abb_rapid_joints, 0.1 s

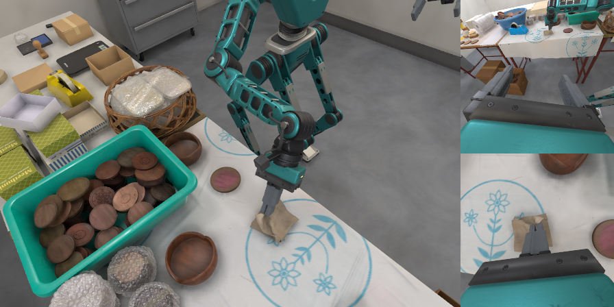R joints 31 54 -20 71 23 -83 -107, 483 -621 43, 14 -56 -82, -97 -24 0, 2. L joints 32 43 -23 115 97 -62 123, 445 86 233, 23 -90 -36, -93 -10 -35, 94. Torso joints 136. Camera 742 -879 673, -54 37 -76, 65 75 -10
T_ROB_R: MoveAbsJ [31.1,53.7,-19.9,70.8,22.6,-82.8,-107.3], vmax, fine, tool0;
T_ROB_R: g_MoveTo 2.0;
T_ROB_L: MoveAbsJ [32.0,42.6,-22.9,115.3,97.1,-62.5,123.0], vmax, fine, tool0;
T_ROB_L: g_MoveTo 94.0;
Set_torso [135.8];

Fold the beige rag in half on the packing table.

T_ROB_R: MoveAbsJ [29.4,53.6,-19.9,70.6,22.4,-81.3,-106.5], vmax, fine, tool0;
T_ROB_R: g_MoveTo 0.0;
